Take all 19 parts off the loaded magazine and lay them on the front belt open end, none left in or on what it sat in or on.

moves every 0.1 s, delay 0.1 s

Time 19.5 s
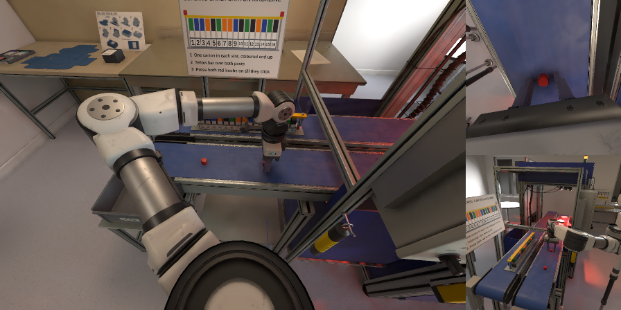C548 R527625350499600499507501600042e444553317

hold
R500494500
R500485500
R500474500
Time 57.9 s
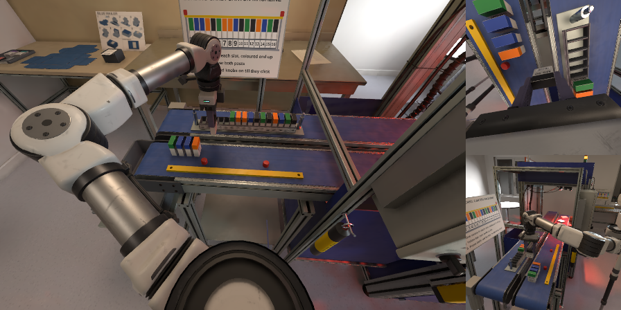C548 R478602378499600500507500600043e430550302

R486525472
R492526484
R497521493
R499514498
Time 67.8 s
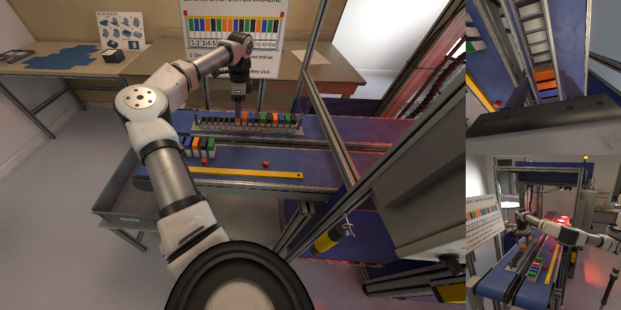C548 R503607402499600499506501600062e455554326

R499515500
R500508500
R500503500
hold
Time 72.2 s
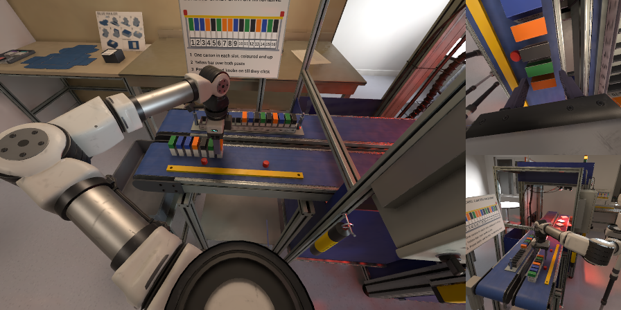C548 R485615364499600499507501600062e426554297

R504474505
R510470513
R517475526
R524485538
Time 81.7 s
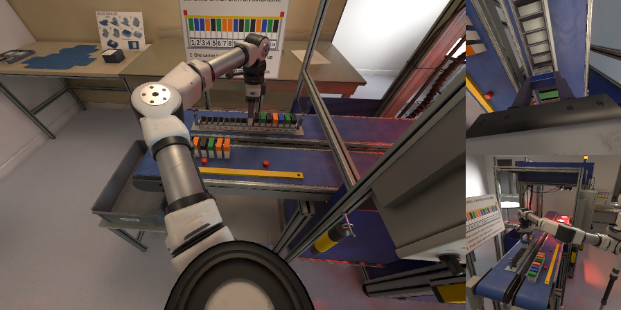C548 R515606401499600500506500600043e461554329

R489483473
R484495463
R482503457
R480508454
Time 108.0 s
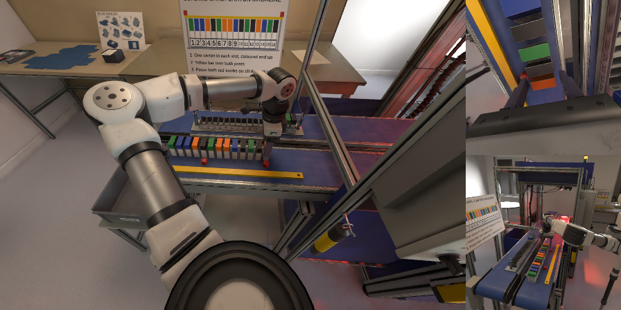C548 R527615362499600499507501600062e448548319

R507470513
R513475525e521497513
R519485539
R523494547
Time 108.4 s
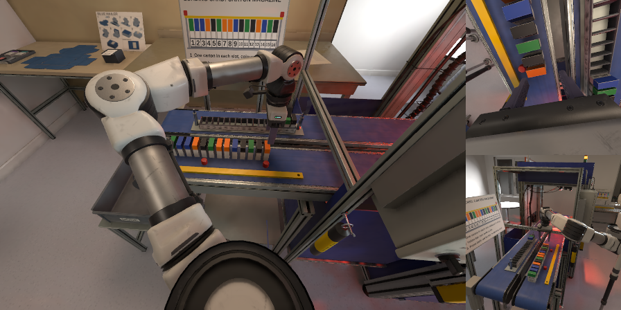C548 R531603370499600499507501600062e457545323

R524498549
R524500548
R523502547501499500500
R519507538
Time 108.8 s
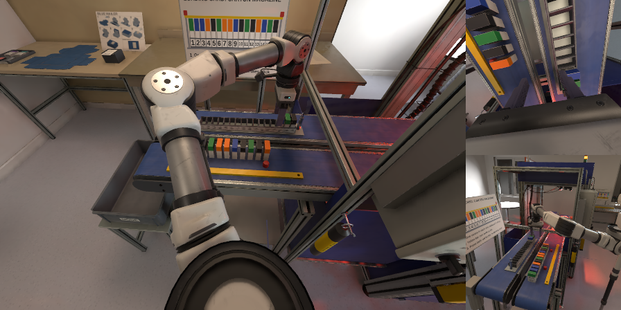C548 R540602388499600498507502600062e471548331

R512512525
R505512513
R501507505
hold
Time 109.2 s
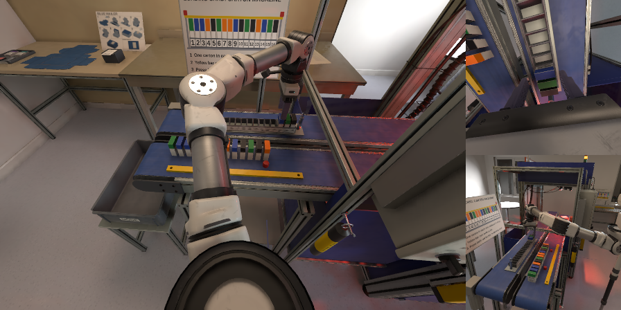C548 R545606399499600499506501600062e482552336

hold
R500508500
R500516501
R500519501
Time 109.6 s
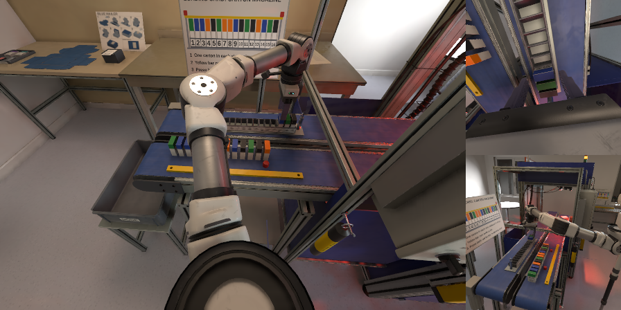C548 R545607399499600499506501600062e482553336

R500516500
R500510499
hold
hold
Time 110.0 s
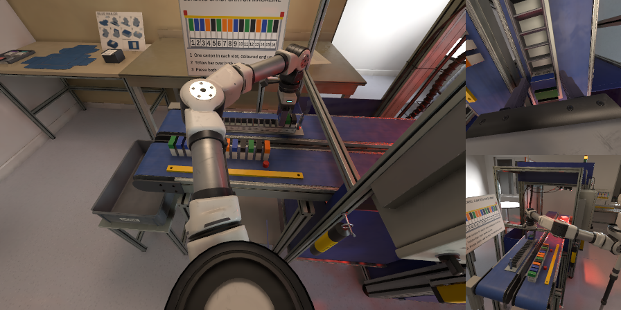C548 R545614399499600499506501600062e481556336

R500500500500500500477
hold
hold
hold
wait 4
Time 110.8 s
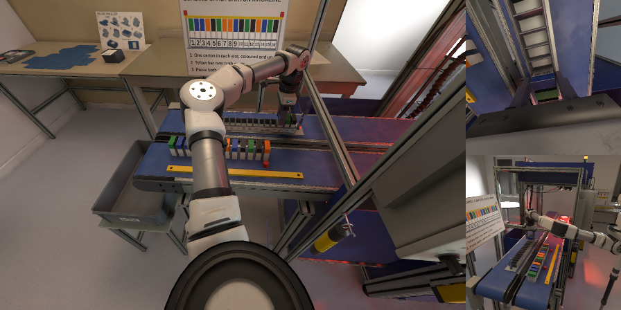C548 R545614399499600499506501600044e481556336

hold
R500499500500500500494
hold
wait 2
R500493500
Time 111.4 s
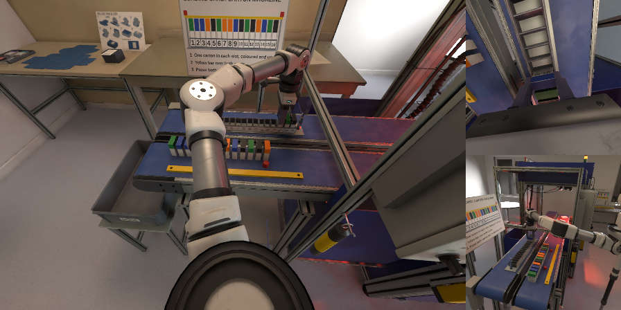C548 R545614399499600499506501600043e481556336

R500484500
R500475500
R500471497
R496475486
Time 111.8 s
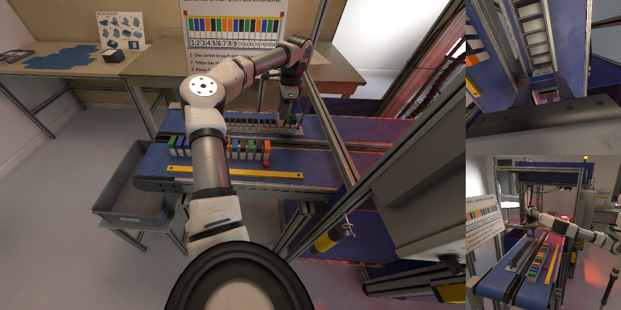C548 R545606399499600499506501600043e482553336

R491484473
R488494462
R486503456
R486508453499501500500e463496484
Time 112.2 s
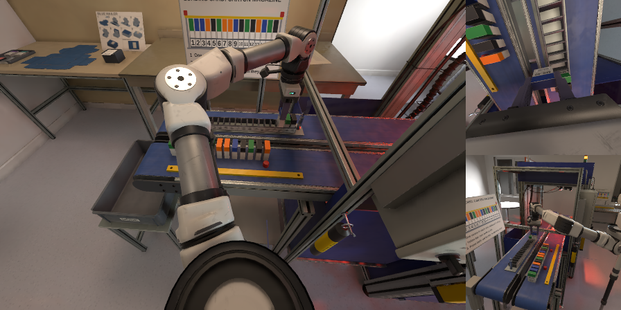C548 R541601385499600500506500600043e470546330

R485510452e465499484
R486515455
R487521460
R492525471
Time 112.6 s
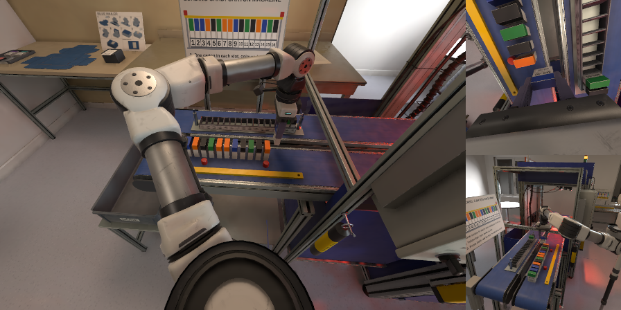C548 R536605368499600500507500600043e459545324

R495525483
R498520493
R499514499
R500507500
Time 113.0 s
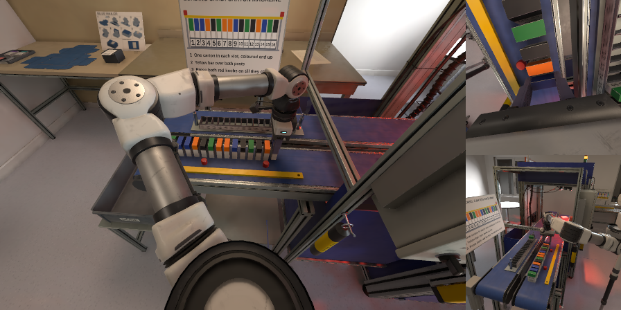C548 R534615361499600499507501600043e453548322

hold
hold
R500501500499500500519
hold
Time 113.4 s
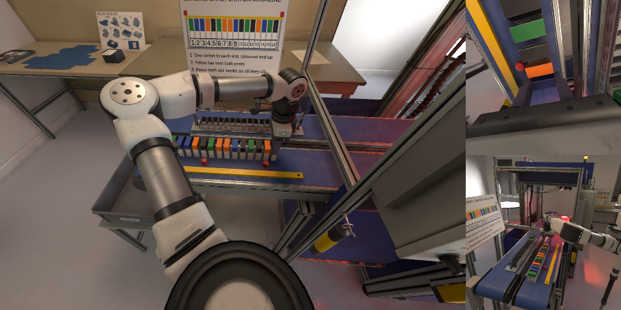C548 R534616361499600499507501600043e453548322

hold
hold
hold
hold
R500494500
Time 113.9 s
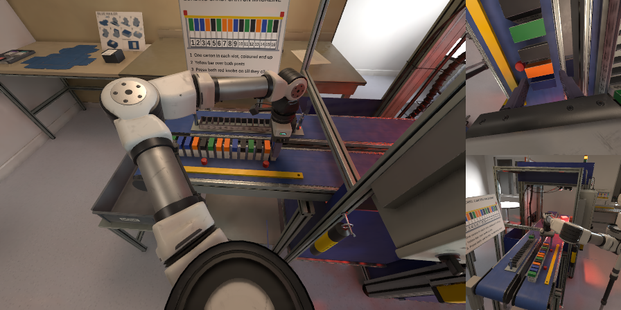C548 R534616361499600499507501600062e453549323

R500483500
R503473505
R507470513
R512475525
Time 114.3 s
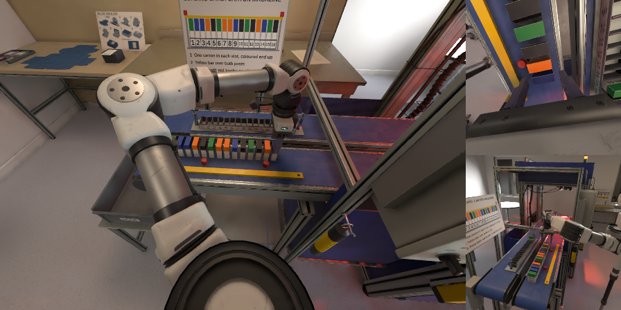C548 R534609362499600499507501600062e454546322

R518485538
R522494547
R524498549
R523500549501499500500
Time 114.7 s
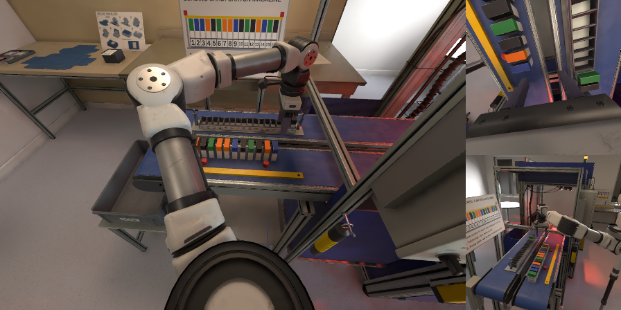C548 R541602377499600498507502600062e466545328

R522502547
R518506539
R512513525
R505513513
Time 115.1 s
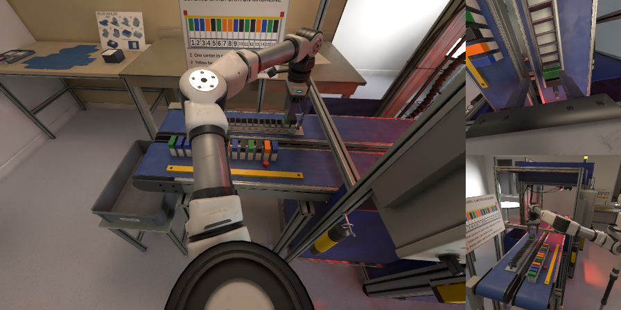C548 R550603396499600498506502600062e485550335

hold
R500502501
hold
hold
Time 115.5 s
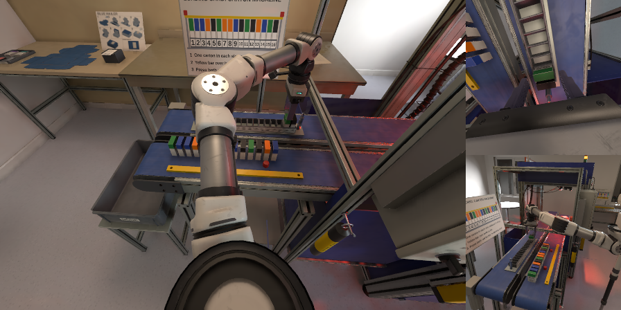C548 R552606399498600499506501600062e488552336

R500508500
R500516500
R500518500
R500515500
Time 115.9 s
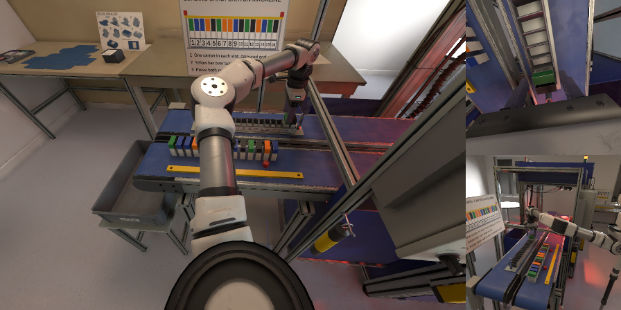C548 R551612399498600499506501600062e487554337

R501509499
hold
hold
R500500500500500499477
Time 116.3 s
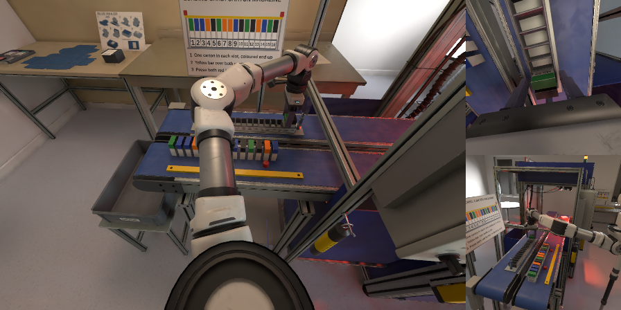C548 R552614399498600499506501600062e487555337

hold
R500500500500500500500
hold
hold
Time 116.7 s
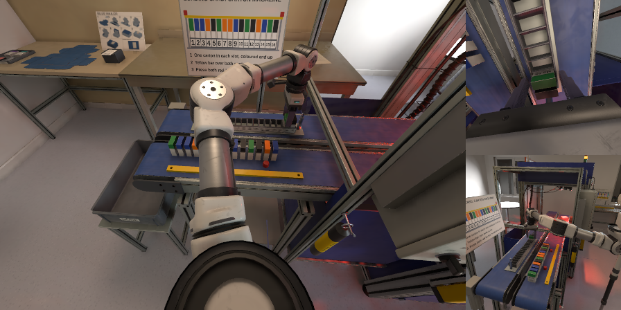C548 R552614399499600499506501600047e486556337

hold
hold
hold
R500492500500500500494
R500483500
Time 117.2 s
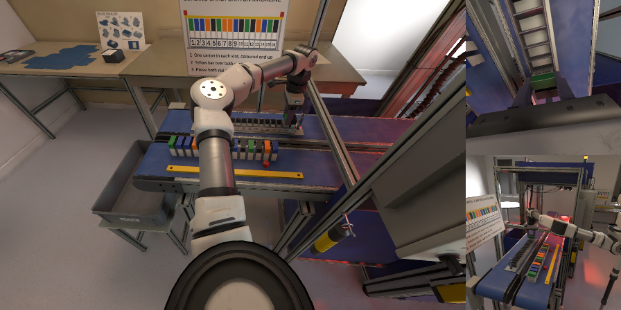C548 R552614399499600499506501600043e486556337

R500475500
R499472497
R496475486e490489495
R492483473
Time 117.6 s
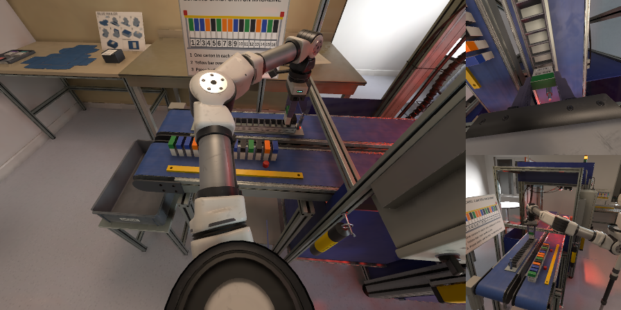C548 R551603398499600499506501600043e487551336

R488494462
R487503456
R487508453499501501500
R487511453
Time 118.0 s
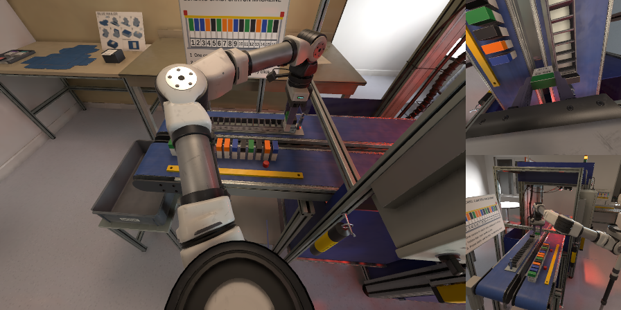C548 R547601381499600500506500600043e474547331

R487516455
R488521459
R492524471
R495525484
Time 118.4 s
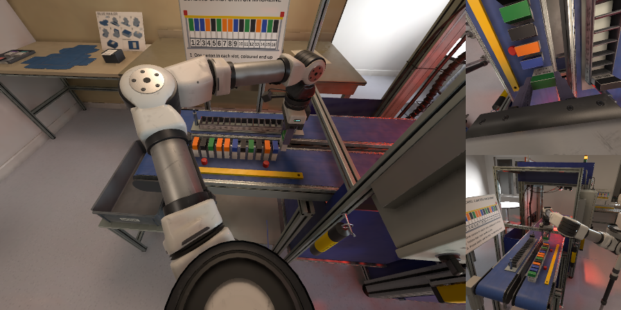C548 R542608363499600500507500600043e462545326

R498521494
R500514498e498510503
R500506500
R500502500
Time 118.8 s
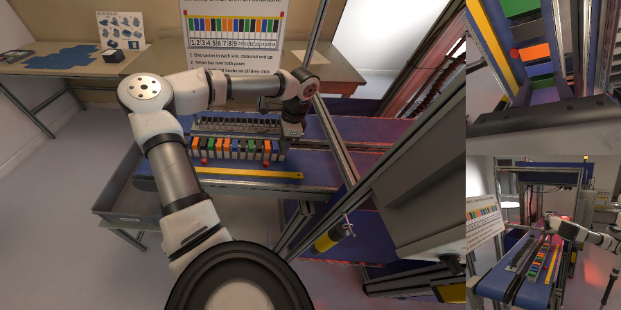C548 R541615361499600499507501600043e459548326

hold
hold
R500501500500500500519
hold
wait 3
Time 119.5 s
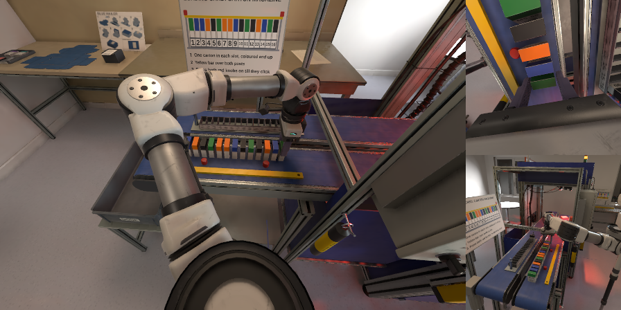C548 R541616361499600499507501600057e459549326

hold
R500494500
R500483500
R502474505
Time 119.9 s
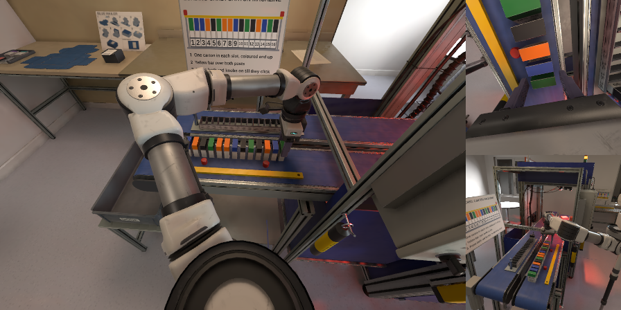C548 R541612361499600499507501600062e459547325

R506470514
R512475525
R518485538
R521493546
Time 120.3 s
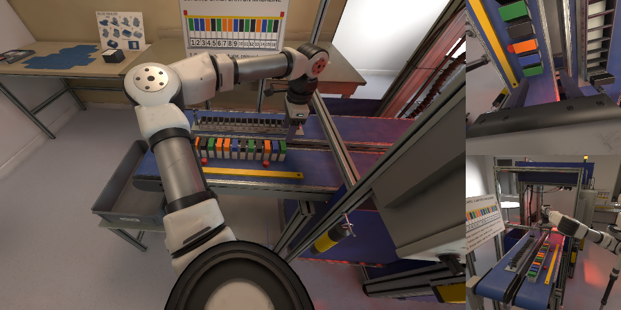C548 R545603369499600499507501600062e464544326

R522498549
R522500549
R521502547501499499500
R517506538
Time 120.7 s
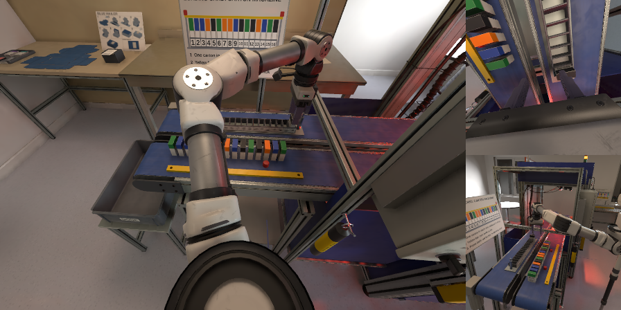C548 R554602389498600498507502600062e481548334

R511513525
R505513513
R502507505
hold
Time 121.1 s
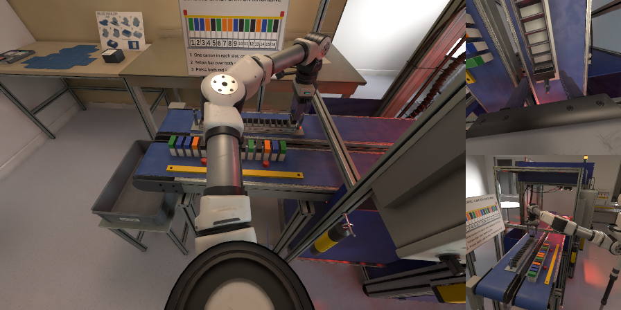C548 R558606398499600499506501600062e492553337

R500500500
hold
R500504500
R500512500
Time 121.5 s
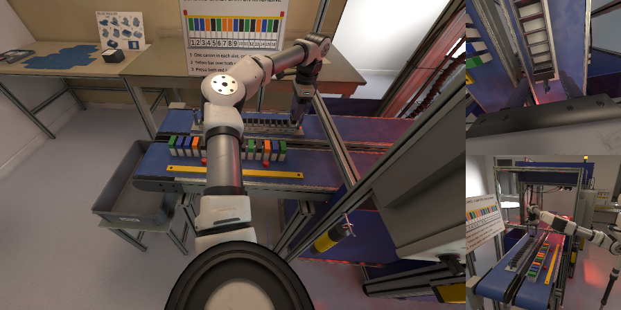C548 R558606399499600499506501600062e492553337

R500517500
R500517500
R500512500
R500506500
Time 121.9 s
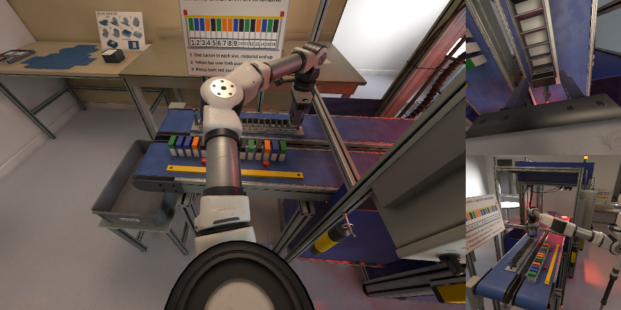C548 R558613398499600499506501600062e491556338

hold
hold
R500500500500500500477
hold
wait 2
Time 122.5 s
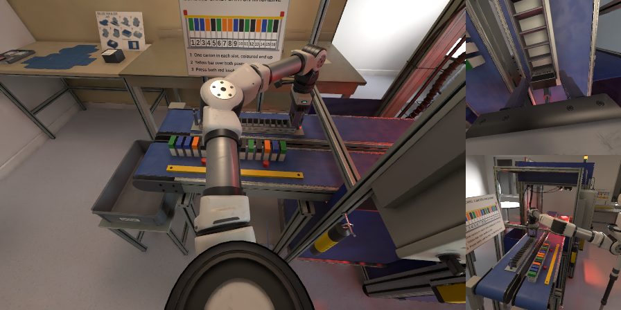C548 R558614398499600499506501600055e491556338

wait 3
R500500500500500500494
hold
hold
R500492500
R500483500
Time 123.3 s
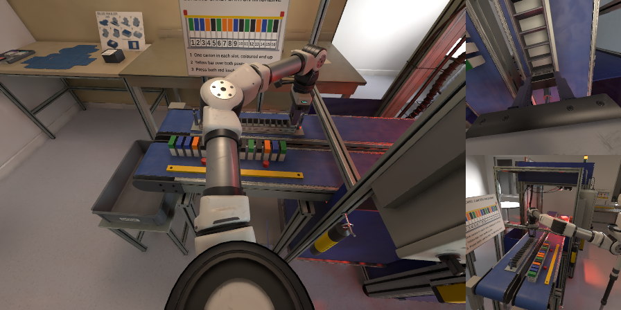C548 R558613398499600499506501600043e491555338

R500475500
R499472497
R496475486
R493483473
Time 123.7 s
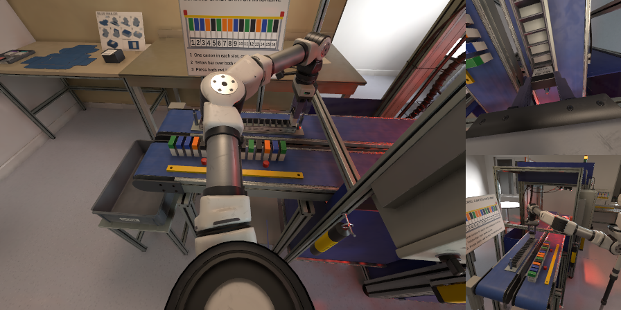C548 R558604398499600499506501600043e492552337

R489494462
R488504455e463494491
R488508452499501501500
R487511453
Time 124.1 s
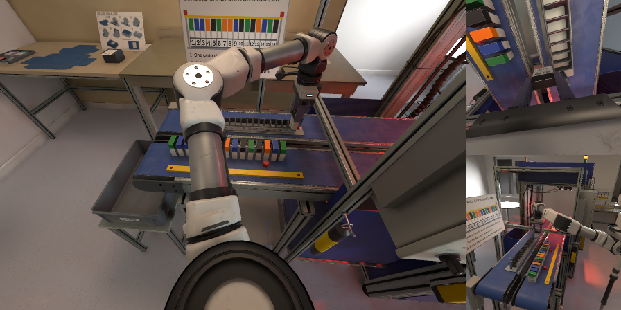C548 R553601381499600500506500600043e476546332

R488516455
R489521460
R493524472
R496525484
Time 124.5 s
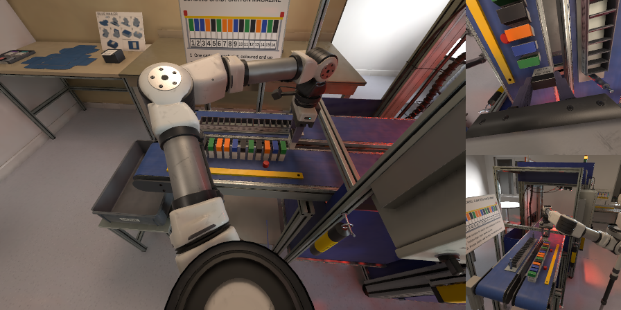C548 R549607365499600500507500600043e467545328

R499520494
R500513498
R500506500
R500502500
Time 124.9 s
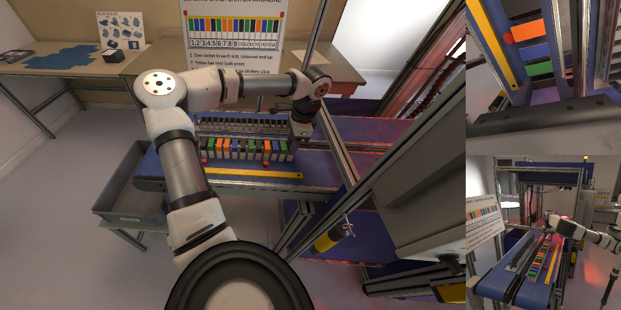C548 R548615360499600499507501600043e465548328

hold
hold
R500502500500500500519
hold
hold
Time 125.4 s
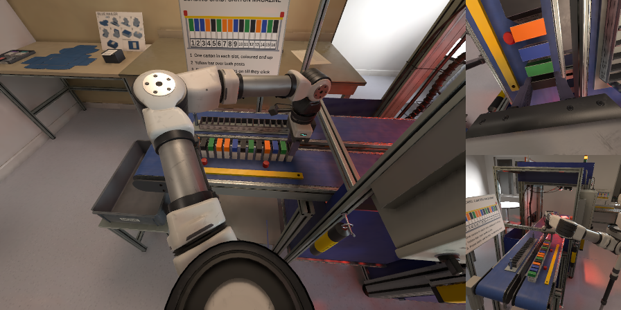C548 R548616360499600500507501600043e465548328

hold
hold
hold
R500499500
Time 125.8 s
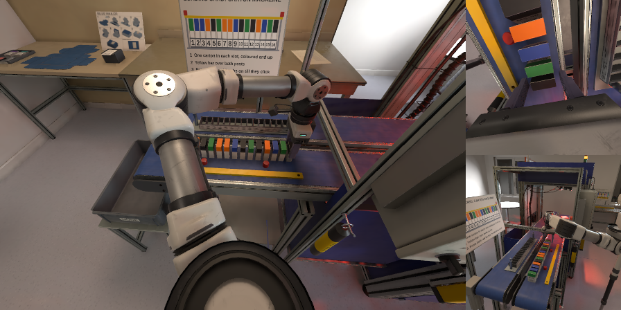C548 R548616360499600499507501600062e464548328

hold
R500494500
R500483500
R500471500
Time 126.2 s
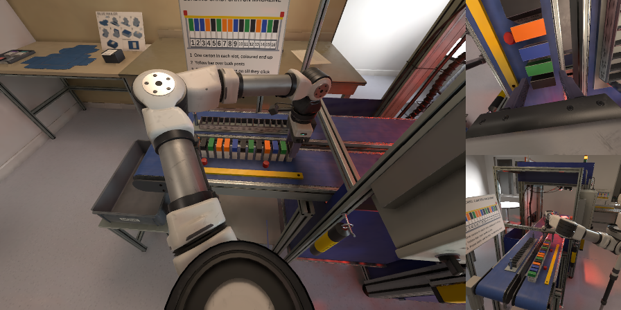C548 R548614360499600499507501600062e464548328

R499462500
R494458498e495494495
R483456496e487501494
R471460495e478497487
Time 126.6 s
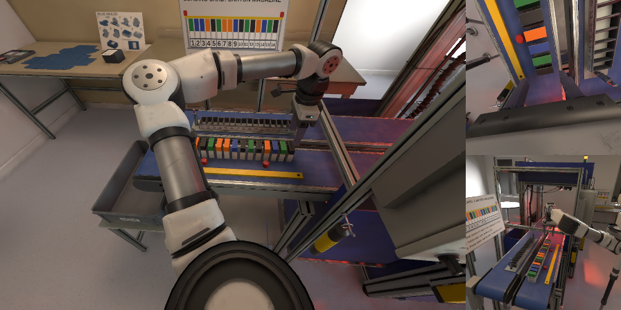C548 R546598360499600499507501600062e464543326

R461468493
R461478493
R469485494
R481491496
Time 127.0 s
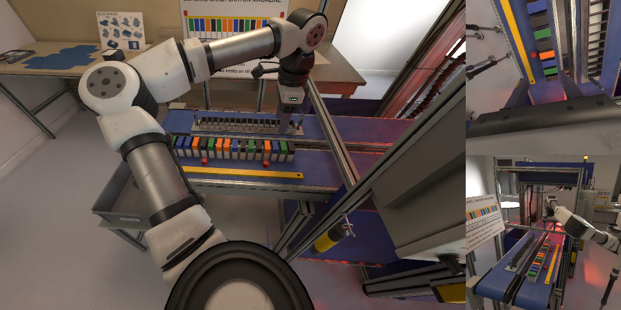C548 R531585357499600500507500600062e453541318

hold
R499500500
hold
hold
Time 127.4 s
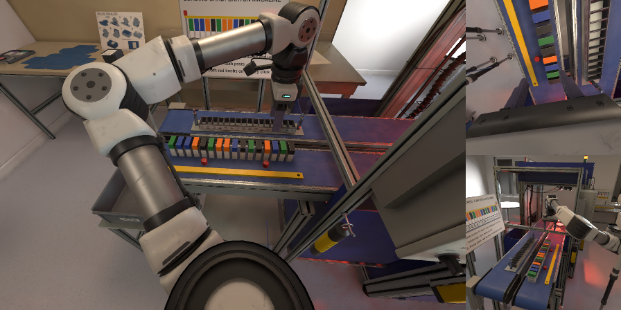C548 R528583357499600499507501600062e449540315

hold
hold
hold
hold
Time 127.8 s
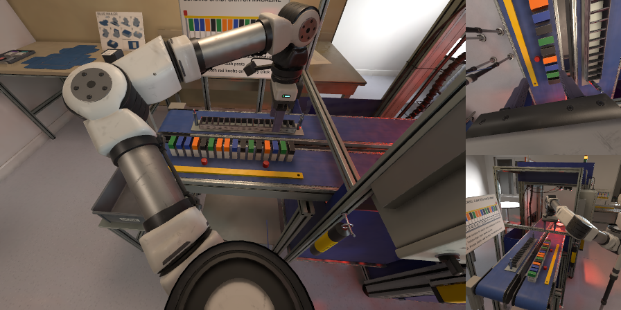C548 R528583357499600499507501600062e450540316

hold
hold
hold
